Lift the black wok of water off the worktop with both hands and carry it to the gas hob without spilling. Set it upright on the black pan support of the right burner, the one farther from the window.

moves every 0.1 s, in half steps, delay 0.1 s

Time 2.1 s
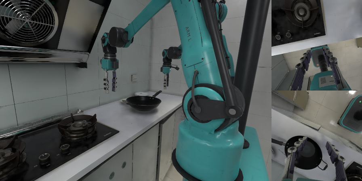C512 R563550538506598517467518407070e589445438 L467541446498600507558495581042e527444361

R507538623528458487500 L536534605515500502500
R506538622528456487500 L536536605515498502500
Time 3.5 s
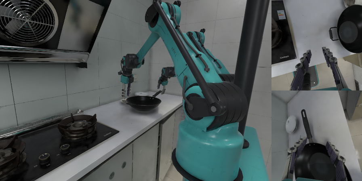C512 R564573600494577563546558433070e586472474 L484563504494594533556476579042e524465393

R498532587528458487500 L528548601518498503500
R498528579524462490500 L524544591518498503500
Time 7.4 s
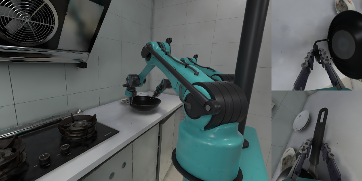C512 R559591631478565573569563464031e587505490 L488589534492588546556466576018e523491411

hold
hold
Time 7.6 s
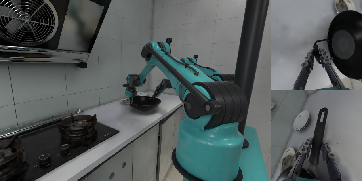C512 R559591631478565573569563464030e587505490 L488589534492588546556466576018e523491411

hold
hold
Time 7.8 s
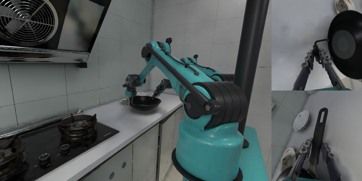C512 R559591631478565573569563464030e587505490 L488589534492588546556466576018e523491411

hold
hold
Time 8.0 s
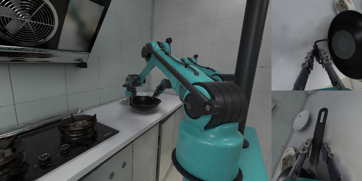C512 R559591631478565573569563464030e587504490 L488589534492588546556466576018e523491411

R501482497 L501484497
R501468497 L501470497
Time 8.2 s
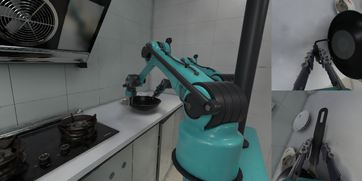C512 R559590631479565573569563464030e587504490 L488589534492588546556466576018e523491411

R501444497 L501446497
R501424494 L501426494501500502500
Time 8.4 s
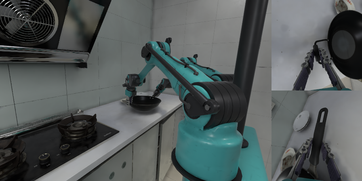C512 R559588632479565573569563464030e587502490 L488587534492588546556466576018e523490411

R502422492 L502424492
R503436493 L500436493
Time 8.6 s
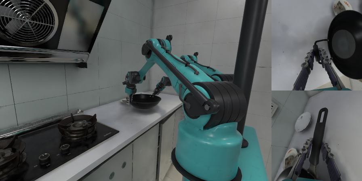C512 R559582631479565573569563464030e587499489 L488581534492588546556466576018e523487409

R501458494 L500458496
R501476497
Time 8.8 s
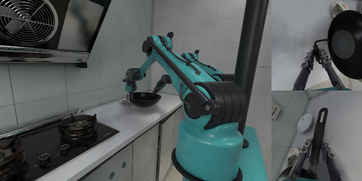C512 R559579631479565573569563464030e587496488 L488577534492588546556466576018e524485408

hold
hold
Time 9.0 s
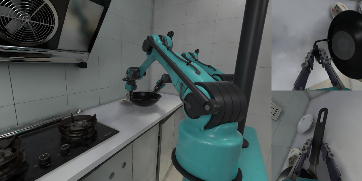C512 R559578631479565573569563464030e587496488 L488577534492588546556466576018e524485408

hold
hold
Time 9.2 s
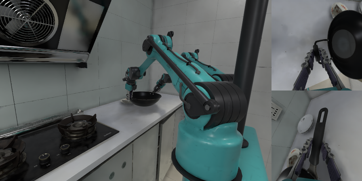C512 R559578631479565573569563464030e587496488 L488577534492588546556466576018e524485408

hold
hold
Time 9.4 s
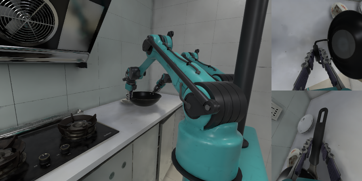C512 R559578631479565573569563464030e587496488 L488577534492588546556466576018e524485408

R495484489 L495484489
R487474480 L487476480
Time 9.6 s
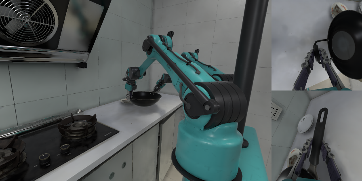C512 R559578631478565573569563464030e587496488 L488576534492588546556466576018e524485408

R469460463 L469462463
R450448444 L450450444
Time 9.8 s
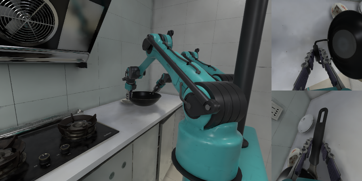C512 R557576630479565573569563464030e587493486 L486575532492588546556466576018e523482407

R430442426 L430442426
R415440410 L415442410
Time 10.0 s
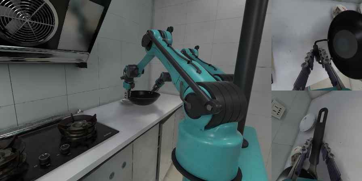C512 R554573626479565573569563464030e586490485 L483572529492588546556466576018e522481405

R405446402 L405446399
R399450396 L401452395
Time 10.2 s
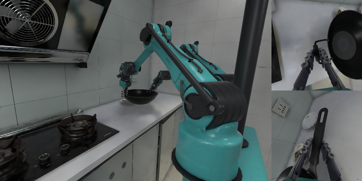C512 R545568618479565573569563464030e581481479 L474567520492588546556466576018e519473399

R398458394 L399458393
R397462393 L398462391
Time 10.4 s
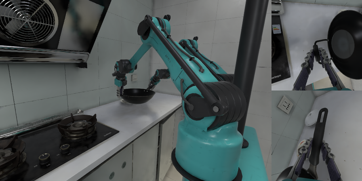C512 R537565610479565573569563464030e578475475 L466564512492588546556466576018e516469394

R396468391 L396468391
R396470391 L396472391
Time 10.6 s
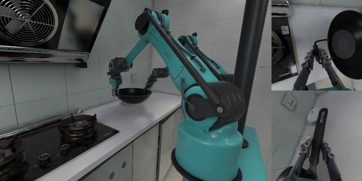C512 R529563602479565573569563464030e575471470 L458562504492588546556466576018e514466390

R396474391 L396474391
R396476391 L396476391
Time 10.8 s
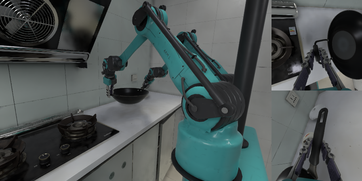C512 R523562596479564574569563464030e573469468 L452561498492588546556466576018e512465388

R396480391 L395480389
R395482389 L395482389
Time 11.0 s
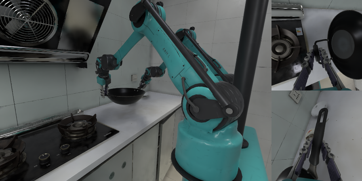C512 R513561586479565573569563464029e569465461 L442559488492588546556466576018e508463382

R395484389 L395484389
R393486390 L395486389
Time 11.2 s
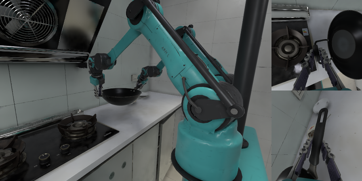C512 R504560577479564574569563464029e566463457 L434559480492588546556466576018e506462378

R395490389 L395488389
R393492390 L395490389
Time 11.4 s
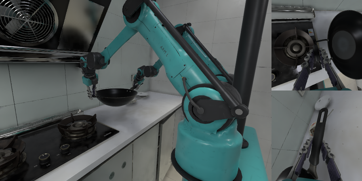C512 R498560571479565574569563464029e564463456 L427558474492588546556466576018e504462377

R395494389 L395494389
R396496391 L397496390
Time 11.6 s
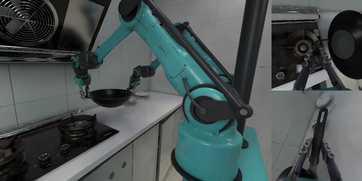C512 R488560561479565573569563464029e559462450 L417558463492588546556466576018e499463372

R396498391 L396500391
R396502391499498503500 L397502390
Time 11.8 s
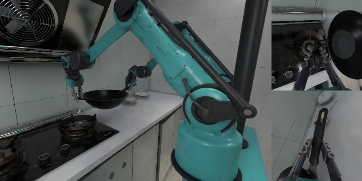C512 R481560555479564574569563464029e557462449 L411558457492588546556466576018e497463371

R396506391 L396506391
R396512391 L396512391
